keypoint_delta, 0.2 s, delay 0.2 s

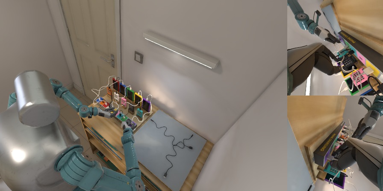R -2 969 648, 53 48 69, -79 -2 62, 6, tips 12 33 123, 16 64 126, 7 45 63. L -136 911 723, 61 23 76, -78 -1 63, 11, tips 15 -28 124, 15 -66 126, 7 -43 74. Base. Camera 1843, 6 71 70, 100 -9 0

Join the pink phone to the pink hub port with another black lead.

R495493500512496493501497503t502493501i499502500m500499508 L500500500496501503503501497t500500501i500500500m500500499
